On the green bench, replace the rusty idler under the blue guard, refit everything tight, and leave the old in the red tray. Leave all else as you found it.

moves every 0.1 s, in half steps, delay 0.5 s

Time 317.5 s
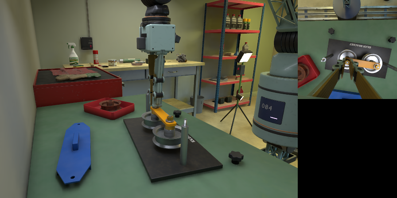C516 R506549415500600500530500405016e580379451

R500500500500566500500
R500500500500584500500
R500500500500586500500
R500500500500586500500
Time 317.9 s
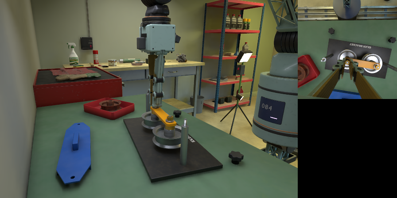C516 R506549415500600500531500405015e580379451

R500500500500580500500
R500500500500552500500
R500500500500522500500
hold
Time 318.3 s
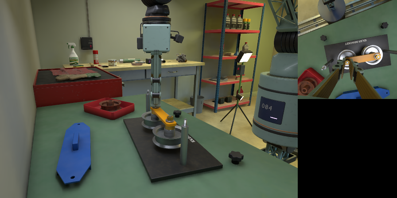C516 R506549415500600500497500400015e580379451

hold
R500500500500502500510
R500500500500502500508
hold
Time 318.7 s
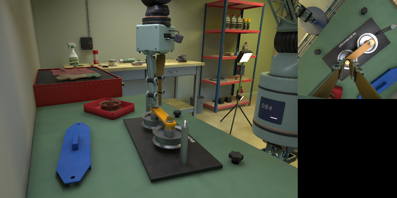C516 R506549415500600500448500414017e580379451

hold
R500498500
R500488500
R498474499500500500509
R487462495500506500500
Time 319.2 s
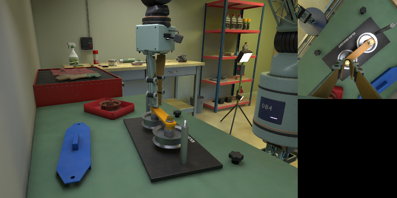C516 R506549415500600500446500416024e580379451

R469460485500512500500
R440470471500520500500
R419484460500526500500
R407498453500528500500
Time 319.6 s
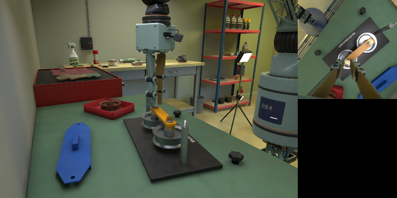C516 R506547415500600500446500416025e580379451

R405504453500528500500
R403506452499528502500
R401512451498528504500
R403516452498528504500
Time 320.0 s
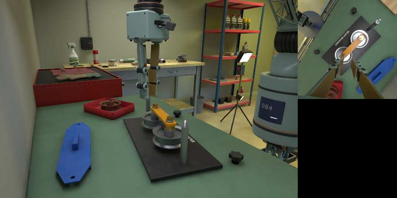C516 R498540411500600500437500422034e580379451

R403520452498528504500
R402528454498530506500
R406536455498530506500
R417550460498528506500
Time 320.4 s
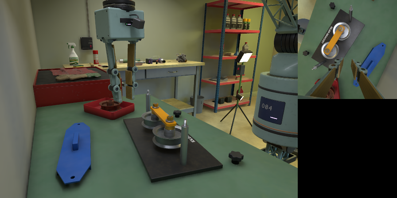C516 R478540401502600501423502436034e569392445

R428564464498526506500
R453566477498522506500
R475556488498516506500
R491540494
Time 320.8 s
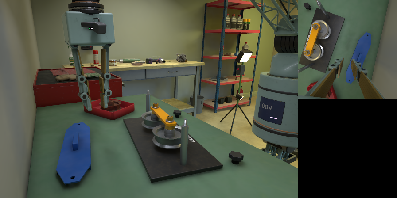C516 R459544391502600501411502454034e556411439

R497524497
R500512500
R500506500
hold
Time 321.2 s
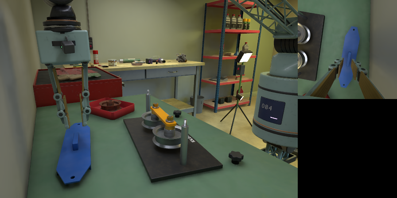C516 R447555385502600501405502469034e546433434

R500502500
hold
hold
R500508500
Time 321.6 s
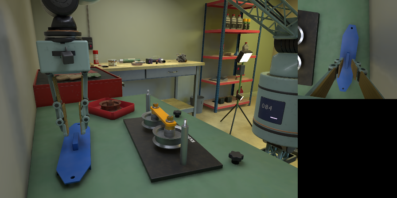C516 R446561385500600500404500472034e545435433

R500516500
R500528500
R500534500
R500532500
R500522500
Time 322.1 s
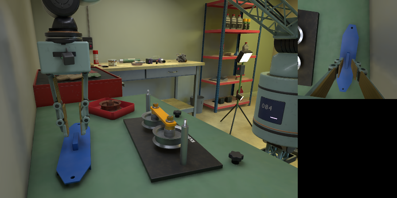C516 R446561385500600500404500472034e545435434

R500508500
hold
hold
R500500500500502500466
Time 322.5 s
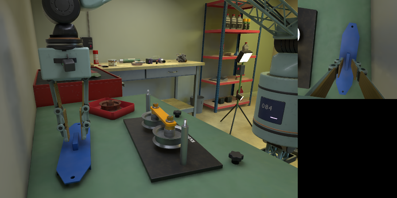C516 R446566385500600500404500472034e544437433

hold
R500500500500500500500
hold
hold
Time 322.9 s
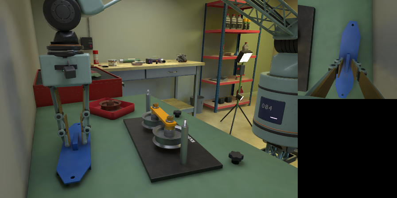C516 R446569385500600500404500472034e543439433

hold
hold
hold
hold
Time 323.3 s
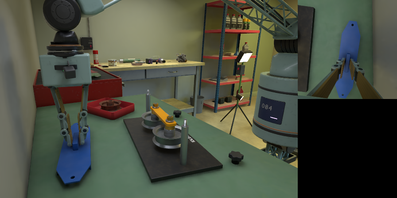C516 R446569385500600500404500472015e543439433

R498492499
R500480500
R504452500
R510428502
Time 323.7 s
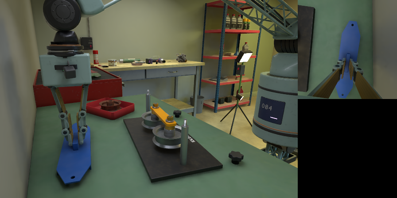C516 R446569385500600500404500472014e543439433

R526406506
R544402509
R564406513
R579420517
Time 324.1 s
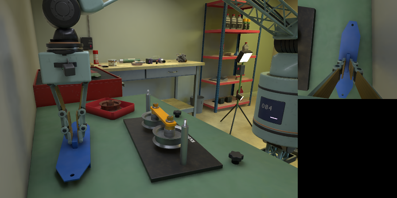C516 R446566385500600500404500472014e544438433

R593438521
R600450524
R607464524
R609476525
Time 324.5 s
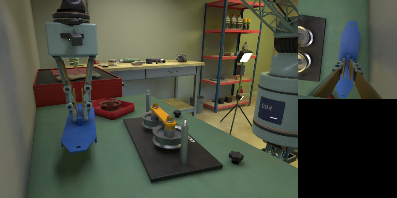C516 R452548386498600499404498472014e550423435

R613484525
R613490525
R611496524
R605500523
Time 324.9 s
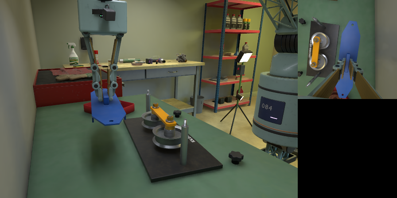C516 R471536390497600499404497472014e565400440

R585508520
R561512514
R531518508
R510518502
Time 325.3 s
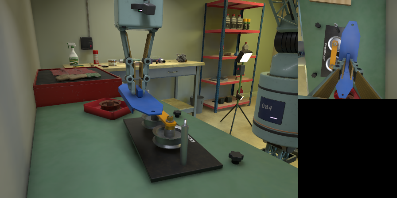C516 R492533395497600499404497472014e579383444

R500514500
R498508499
R500502500
hold
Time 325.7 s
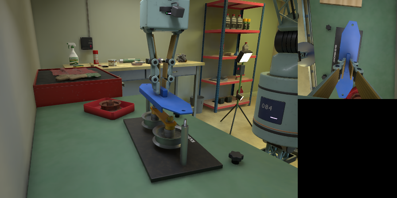C516 R510534399498600500404498472014e589374446

hold
hold
R499504502
R499508502
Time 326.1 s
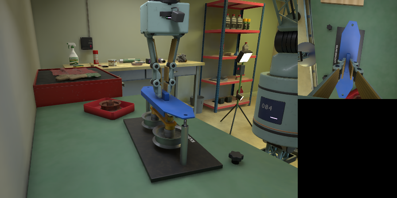C516 R511536399500600500404500472014e588375445

R499512502
R500514500
R500518500
R500520500
R500516500
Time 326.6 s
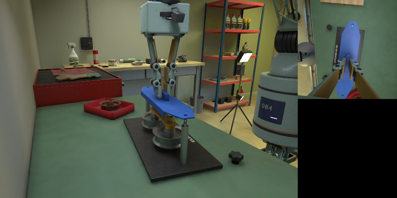C516 R511537399500600500404500472014e588375445

R500508500
R500504500
hold
hold
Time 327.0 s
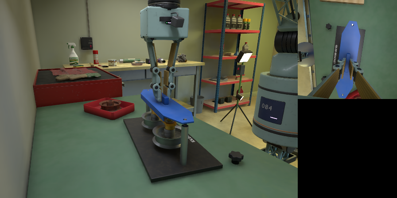C516 R511540399500600500404500472014e586377444

R500502500500500500517
hold
hold
hold
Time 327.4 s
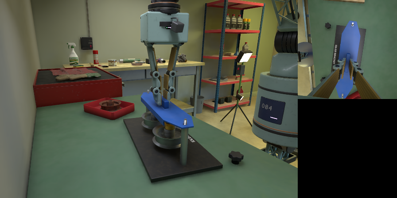C516 R511542399500600500404500472014e585378444

hold
hold
R500496500
R500490500
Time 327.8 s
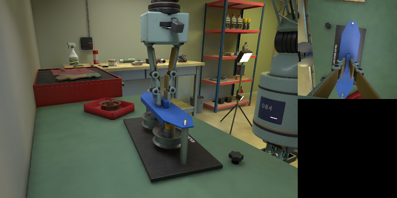C516 R511543399500600500404500472018e585378444

R500480500
R500468500
R507458494500490500516
R518454488500472500500
R539462473500452500500
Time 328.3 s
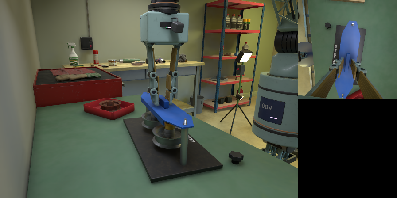C516 R511542399500600500404500472031e585378444

R563476457501434498500
R581490445501424498500
R585502440501420498500
R587510440501420498500
